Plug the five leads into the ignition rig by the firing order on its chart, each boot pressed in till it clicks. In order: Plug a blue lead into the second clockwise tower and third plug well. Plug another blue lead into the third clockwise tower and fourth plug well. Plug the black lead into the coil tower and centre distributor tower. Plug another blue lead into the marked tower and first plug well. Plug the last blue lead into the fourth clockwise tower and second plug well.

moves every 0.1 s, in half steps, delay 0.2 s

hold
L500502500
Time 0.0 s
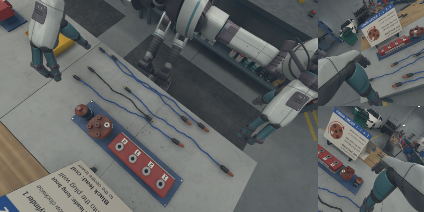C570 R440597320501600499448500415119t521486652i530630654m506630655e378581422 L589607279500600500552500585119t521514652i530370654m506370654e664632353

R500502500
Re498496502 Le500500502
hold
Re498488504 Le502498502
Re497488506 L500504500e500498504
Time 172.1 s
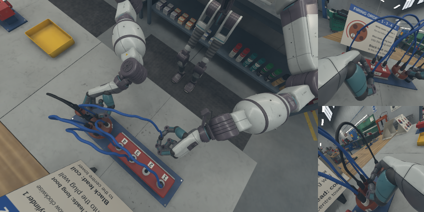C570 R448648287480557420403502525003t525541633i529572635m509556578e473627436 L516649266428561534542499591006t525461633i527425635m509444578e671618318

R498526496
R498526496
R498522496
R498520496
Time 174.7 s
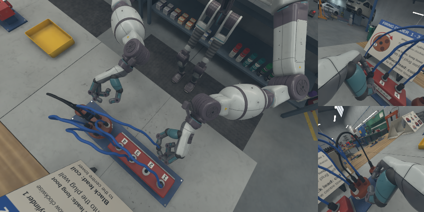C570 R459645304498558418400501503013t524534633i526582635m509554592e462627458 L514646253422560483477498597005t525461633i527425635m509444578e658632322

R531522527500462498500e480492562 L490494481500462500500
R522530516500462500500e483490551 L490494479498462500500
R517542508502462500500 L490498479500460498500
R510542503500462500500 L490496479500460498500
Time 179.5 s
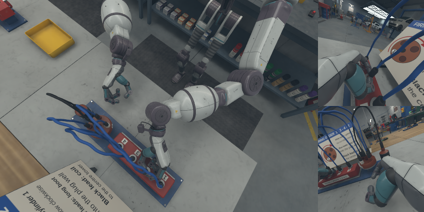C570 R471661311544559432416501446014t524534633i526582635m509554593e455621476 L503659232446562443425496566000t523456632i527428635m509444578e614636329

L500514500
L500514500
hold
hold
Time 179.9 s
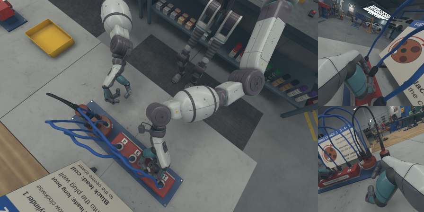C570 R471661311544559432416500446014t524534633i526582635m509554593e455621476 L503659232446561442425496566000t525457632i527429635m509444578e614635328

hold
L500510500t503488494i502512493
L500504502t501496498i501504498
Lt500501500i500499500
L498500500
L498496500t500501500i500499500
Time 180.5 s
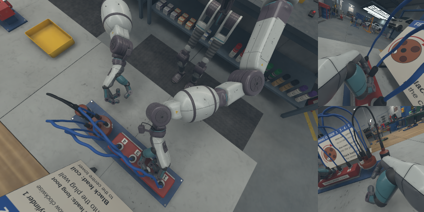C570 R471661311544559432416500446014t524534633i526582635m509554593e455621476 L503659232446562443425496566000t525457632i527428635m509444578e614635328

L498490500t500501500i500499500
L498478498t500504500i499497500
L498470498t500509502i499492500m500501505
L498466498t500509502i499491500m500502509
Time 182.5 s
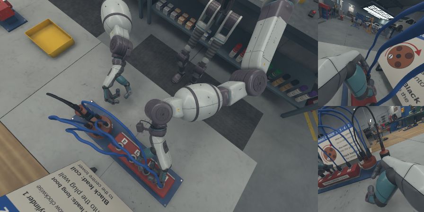C570 R471661311544559432416500446014t524534633i526582635m509554593e455621476 L502649231446562443425496566012t524465634i526419635m509445592e613631326

hold
Li501505500
Lt500498499i501505500
Lt500498499i500505500
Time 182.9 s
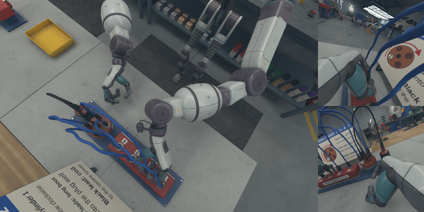C570 R471661311544559432416500446014t524534633i526582635m509554593e455621476 L502649231446562443425496566007t524462634i527424635m509445592e613631326

Lt500499499i500502499
Lt501493497i501507496m500500497
Lt502487494i503512493m500501496
Lt502485493i503513492
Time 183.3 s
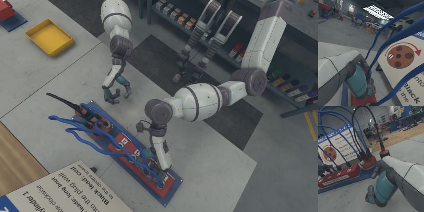C570 R471661311544559432416500446014t524534633i526582635m509554593e455621476 L502649231446562443425496566005t524461633i527427636m509445592e613631326

Lt502484493i503515492m500500496
Li501513493m500500496
Lm500500496
Lt500488495i500511495m500500497
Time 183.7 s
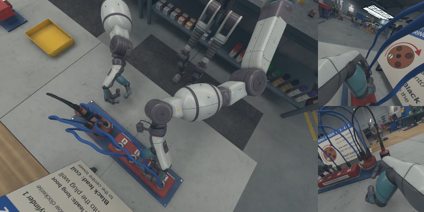C570 R471661311544559432416500446014t524534633i526582635m509554593e455621476 L502649231446562443425496566000t525457631i529430633m509446587e613631326

Lt499490496i501507497m500499497
Lt499492496
Lt499490496i501506498
L500498500t499490495i501507497
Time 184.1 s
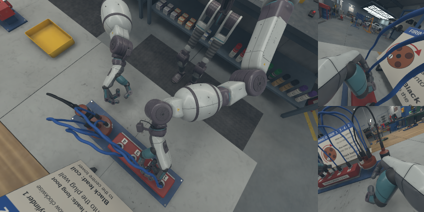C570 R471661311544559432416500446014t524534633i526582635m509554593e455621476 L502649231446562443425496566000t526454632i528437632m509444579e613631326

Lt499489495
Li501507497
Lt500489495
Lt500488494i502508496
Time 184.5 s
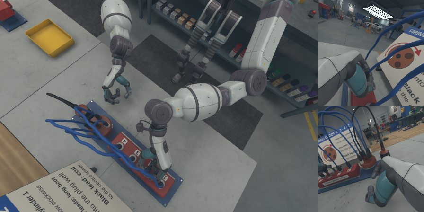C570 R471661311544559432416500446014t524534633i526582635m509554593e455621476 L502649231446562443425496566000t526453633i528438633m509443578e613631326

hold
Lt500488494
L500504502t499489495i497505497
L500510500t500488494
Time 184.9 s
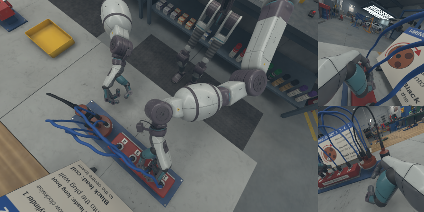C570 R471661311544559432416500446014t524534633i526582635m509554593e455621476 L502649231446562443425496566000t526452633i533439634m509443578e613631326

L500514500t500487494i497506497
L500512498t500489494
L498512500t499493496i499504498
L498512500t499494497i498502499m500501502
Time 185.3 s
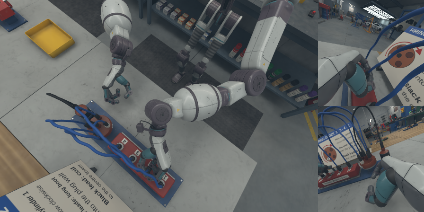C570 R471661311544559432416500446014t524534633i526582635m509554593e455621476 L502650231446562443425496566000t526452634i530437634m509443578e613632326

L498514498t499493497i499503498m500501503
L498514496t500490495i501506496
L498512498t501486492i503512493
L498512498t501484491i503513492m500500501
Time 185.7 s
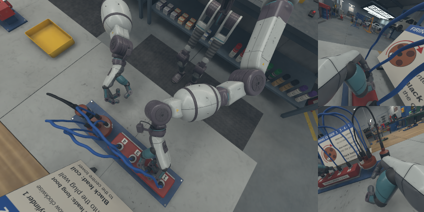C570 R471661311544559432416500446014t524534633i526582635m509554593e455621476 L502652231446562443425496566000t525452634i528437635m509444579e613633327

Lt501483490i503514491
L498508498t502482489i503514490
Li503515490m500501501
hold
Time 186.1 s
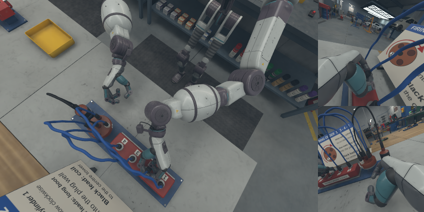C570 R471661311544559432416500446014t524534633i526582635m509554593e455622476 L502653231446562443425496566000t525452634i528438635m509443578e613633327

hold
Lt500494497i500502499m500501503
Li500501499m500502506
Lt502482489i503515489
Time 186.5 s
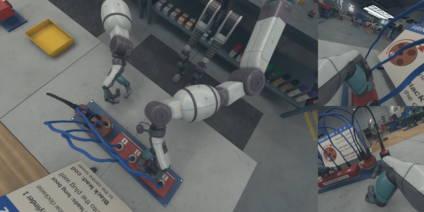C570 R471661311544559432416500446014t524534633i526582635m509554593e455621476 L502654231446562443425496566000t525452634i529438635m509444578e613633327

Lt502481489m500501504
Lt502483490i503514490m500500503
L498504498t500493494i501503495
Lt499507497i498488499m500501510
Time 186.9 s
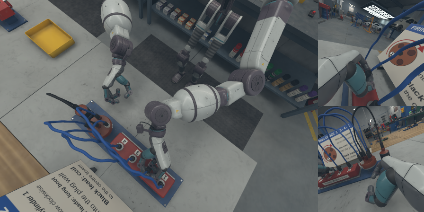C570 R471661311544559432416500446014t524534633i526582635m509554593e455621476 L502653231446562443425496566000t525452635i528438635m509445579e613633327

Lt499514500i497481501m500501513
Lt499515501i497482501m499501514
Lt499512502i498488500m499499510
Lt500504499i500496499m499499506
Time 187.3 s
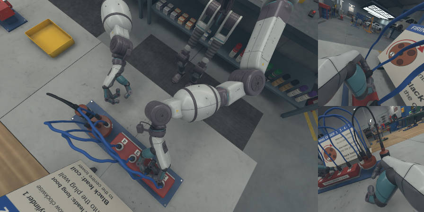C570 R471661311544559432416500446014t524534633i526582635m509554593e455622476 L502654231446562443425496566010t524463634i526420636m509446590e613633327

Lt500499499i500500499m500499504
L500498500i500502500
hold
Lm500500498
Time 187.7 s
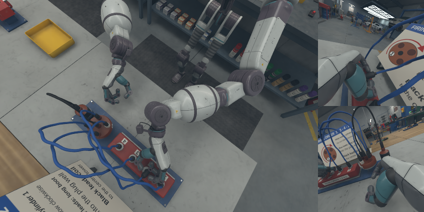C570 R471661311544559432416500446014t524534633i526582635m509554593e455621476 L502654231446562443425496566016t524467634i526416635m508445596e613633327

hold
L502498502m500501497
L505492507
L513484513
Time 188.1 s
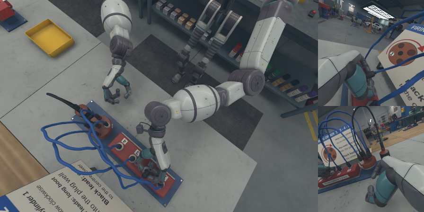C570 R471661311544559432416500446014t524534633i526582635m509554593e455621476 L502654231446562443425496566014t524466633i526417635m508445594e613633327

L524474525
L527472529e537502490
L522476522
L515486514
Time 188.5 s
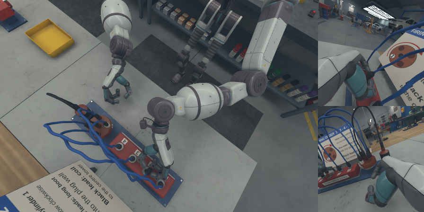C570 R470661311544559432416501446014t524534633i526582635m509554593e455621476 L506649235446562443425496566014t524466633i526417635m508446593e617634326

L505496507
hold
hold
hold
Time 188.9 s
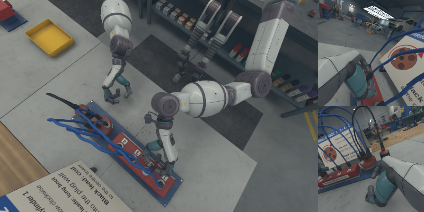C570 R471661311544559432416500446014t524534633i526582635m509554593e455622476 L508647237446562443425496566014t524466633i526417635m508446593e621634325

hold
hold
hold
hold
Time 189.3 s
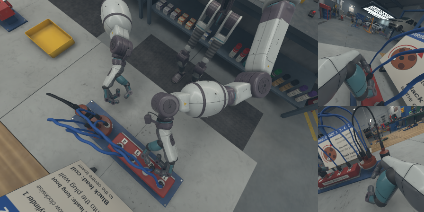C570 R471661311544559432416500446014t524534633i526582635m509554593e455622476 L508647237446562443425496566014t524466633i526417635m508446593e621634325

hold
L500502500
L498504498498500498500
L498508496496500496500
L496510496494500495500
L496512496495500493500
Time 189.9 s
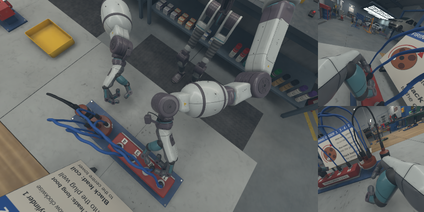C570 R471661311544559432416500446014t524534633i526582635m509554593e455622476 L508647237446562443425496566014t524466633i526417635m508446593e621634325

L496512496495500493500
L498508498496500496500
L500506498498500498500
hold
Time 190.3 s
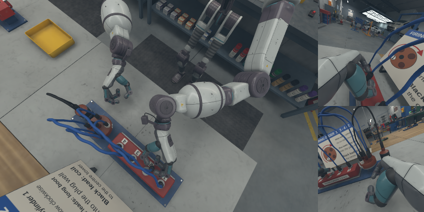C570 R471661311544559432416500446014t524534633i526582635m509554593e455622476 L508650236449562440425503566014t524466633i526417635m508446593e619634326

L500502500
hold
hold
hold
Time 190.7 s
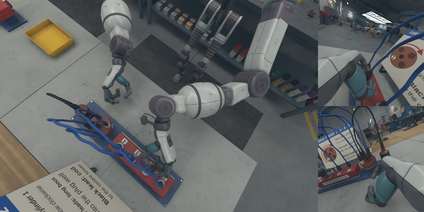C570 R471661311544559432416500446014t524534633i526582635m509554593e455622476 L508650236450562440425503566014t524466633i526417635m508446593e619634326

Lt500497500i500504500
Lt500496500i500505500
Li501505500
Lt500497500i501505500
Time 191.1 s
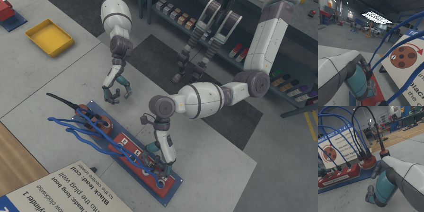C570 R471661311544559432416500446014t524534633i526582635m509554593e455622476 L508650236450562440425503566013t524465634i526418635m508446593e619634326

Li501505500
Lt500501500i500501500
Lt500498498i500504498m500500498
Lt501493496i501508496m500501496
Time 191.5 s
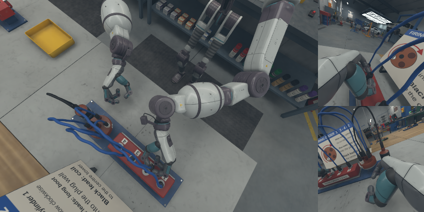C570 R471661311544559432416500446014t524534633i526582635m509554593e455622476 L508650236450562440425503566006t524462634i527424636m508446593e619634326

Lt502489495i502511494
Lm500500496
Lt501488496i502512495m500500496
Lm500500496
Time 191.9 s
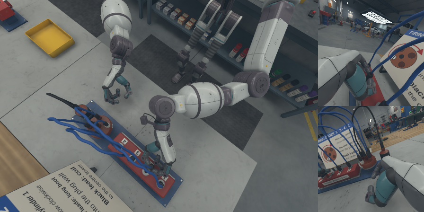C570 R471661311544559432416500446014t524534633i526582635m509554593e455622476 L508650236450562440425503566004t524461632i527426635m508447590e619634326

Lm500500496
Lm500500496
hold
L500498500m501500496
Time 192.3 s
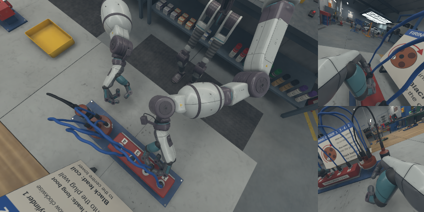C570 R471661311544559432416500446014t524534633i526582635m509554593e455622476 L508650236450562440425503566004t524461633i527426635m508446584e619634326

L500494500
L500490500
L500486500m500498499
L500488500
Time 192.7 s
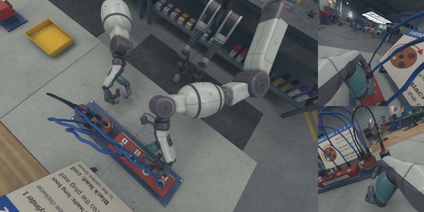C570 R471661311544559432416500446014t524534633i526582635m509554593e455622476 L508650236450562440425503566004t524461633i527426635m509446580e619634326

L500490500
L500494500
hold
hold
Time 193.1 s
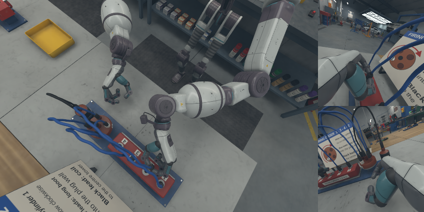C570 R471661311544559432416500446014t524534633i526582635m509554593e455622476 L508647236450562440425503566005t524461633i527426635m509445579e619634325

hold
L496500498498500502500
L494500495498500504500
L491500491499500506500
L487500489499500510500e494494499
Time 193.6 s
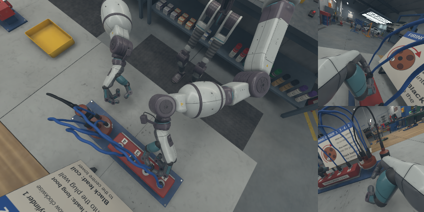C570 R471661311544559432416500446014t524534633i526582635m509554593e455622476 L507647235449561439425503566005t524461633i527426635m509444579e619634326

L483500486499500512500
L485500486499500512500
L489502489499500510500
L491504493
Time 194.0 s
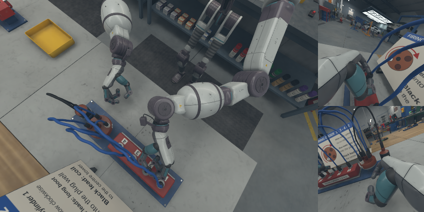C570 R471661311544559432416500446014t524534633i526582635m509554593e455621476 L504647233445557439425498566005t524461633i527426635m509444579e617633326

L494504495500502502500
L498504500500502502500
hold
hold
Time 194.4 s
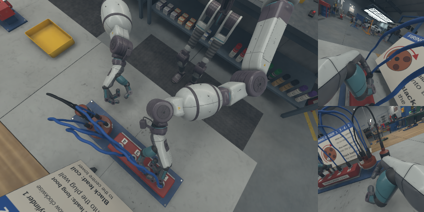C570 R471661311544559432416501446014t524534633i526582635m509554593e455621476 L502648231443555439425496566005t524461633i527426635m509444579e616633326

hold
L500500500
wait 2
L500502500
L500504500
L500506502
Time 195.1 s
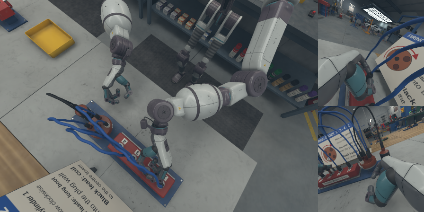C570 R471661311544559432416500446014t524534633i526582635m509554593e455621476 L502648231442554439425496567005t524461633i527426635m509444579e616634326

L500508502
L500508500
hold
L500502500
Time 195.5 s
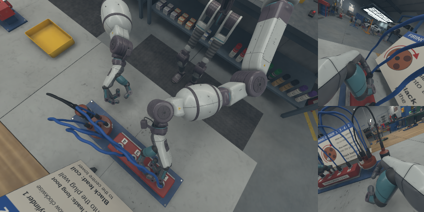C570 R471661311544559432416500446014t524534633i526582635m509554593e455621476 L502649231442555439425496567005t524461633i527426635m509444579e616634327

hold
L500502500
hold
hold
L500506500t503486494i503514492
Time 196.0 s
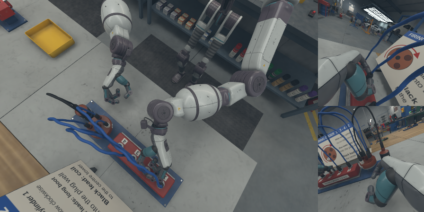C570 R471661311544559432416500446014t524534633i526582635m509554593e455621476 L502650231442555439425496566005t524461633i527426635m509444579e616635327

L500514500t503482492i503517490
L500524498i504518490m500500499
L500526498t503480491i504519489
L500528500
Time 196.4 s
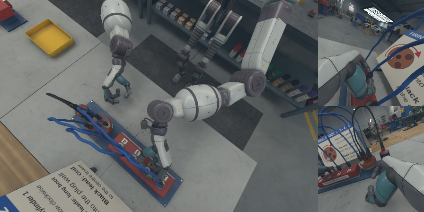C570 R471661311544559432416500446014t524534633i526582635m509554593e455621476 L503652231442554439425496566004t525460632i527426635m509444579e616636328

L498524500t502481492
L498524500
L498524500
L498526498
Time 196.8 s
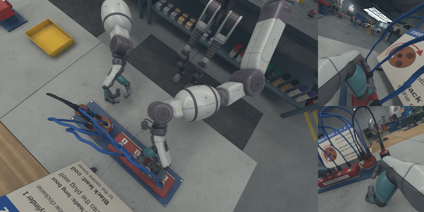C570 R471661311544559432416500446014t524534633i526582635m509554593e455621476 L503654231442554439425496567004t525460632i527426635m509445578e616637328

L498526498
L498524500
L498518500e500498500
L498518500
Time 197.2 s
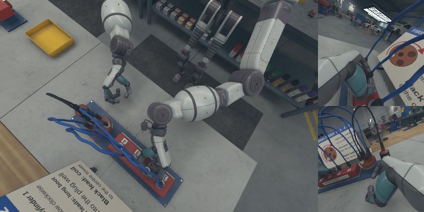C570 R471661311544559432416500446014t524534633i526582635m509554593e455622476 L503656231442555439425496566004t525460632i527426635m509445578e616637329

L498520500
L498522500
L498526498
hold
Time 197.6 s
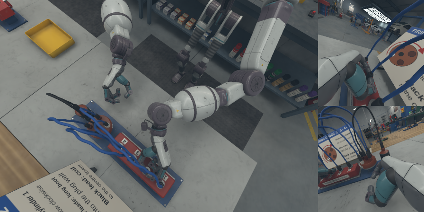C570 R471661311544559432416500446014t524534633i526582635m509554593e455621476 L503657231442554439425496567004t526460632i527426635m509445578e616637328

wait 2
L498520500
L498516500t500486494i502515493
L498510500t500495498i501506498
L498506500t500501500i501500500
L498504500
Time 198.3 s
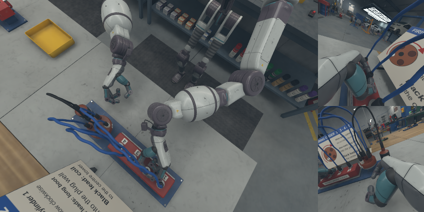C570 R471661311544559432416500446014t524534633i526582635m509554593e455621476 L503657231442554439426496567004t526460632i527426635m509445578e616637328

Li500499500
Lt500501500
Lt500503501i499498500
L505496507t500506502i499493499m500501504
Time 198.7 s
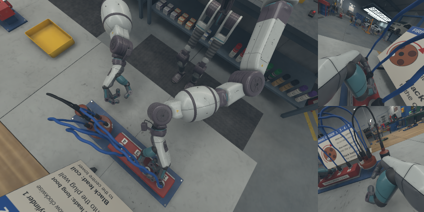C570 R471661311544559432416500446014t524534633i526582635m509554593e455621476 L503657231442555439425496566007t526462632i528425635m509445578e616637328

L514488516t499506500i498493499m500501507
L527478529t499502500i499494500m499499509
L538472542t499499500i500499501m499500508e549508491
L551474555m500500507e563510490
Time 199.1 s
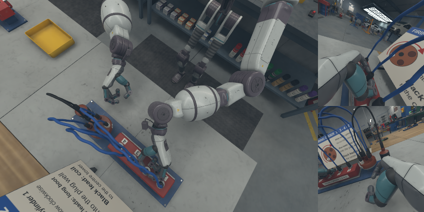C570 R470661311544559432416500446014t524534633i526582635m509554593e455621476 L504656233442554439425496566015t526467633i526418635m509446582e618638328

L558482566m500501505e569516495
R502500502 L561492573i500501500e572520499
R505498507 L563494575e572520503
R513494515 L565494577e570518505
